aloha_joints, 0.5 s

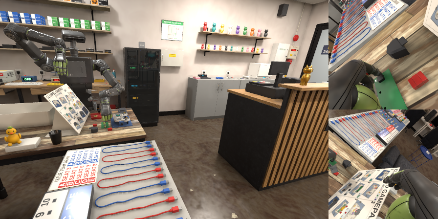R joints 142 24 -114 116 95 -69 87, 424 -45 1106, 0 0 -100, 100 0 0, 96, tips 15 -12 123, 21 106 124, 4 106 125, -13 107 122, -28 104 102. L joints 44 26 -46 77 27 -64 32, 613 184 757, 0 1 -100, -100 5 0, 69, tips 15 11 123, 15 -102 125, 6 -44 66, -10 -41 58, -21 -40 53. Torso joints 380. Base. Camera 1747 138 1244, -86 40 -32, 41 91 4
[0.768, 0.455, -0.800, 1.339, 0.472, -1.116, 0.565, 0.72, 0.015, 0.011, 0.123, 0.015, -0.102, 0.125, 0.006, -0.044, 0.066, -0.010, -0.041, 0.058, -0.021, -0.040, 0.053, 2.481, 0.421, -1.986, 2.016, 1.667, -1.198, 1.526, 1.00, 0.015, -0.012, 0.123, 0.021, 0.106, 0.124, 0.004, 0.106, 0.125, -0.013, 0.107, 0.122, -0.028, 0.104, 0.102, 0.380, 0.000, 0.000, 0.000]

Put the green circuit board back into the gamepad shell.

[0.804, 0.555, -0.774, 1.472, 0.557, -1.215, 0.557, 0.56, 0.016, -0.005, 0.127, 0.016, -0.086, 0.128, 0.006, -0.045, 0.064, -0.010, -0.044, 0.055, -0.022, -0.042, 0.051, 2.481, 0.421, -1.986, 2.018, 1.665, -1.197, 1.529, 1.00, 0.015, -0.012, 0.123, 0.021, 0.106, 0.124, 0.004, 0.106, 0.125, -0.013, 0.107, 0.122, -0.028, 0.104, 0.102, 0.380, 0.000, 0.000, 0.000]
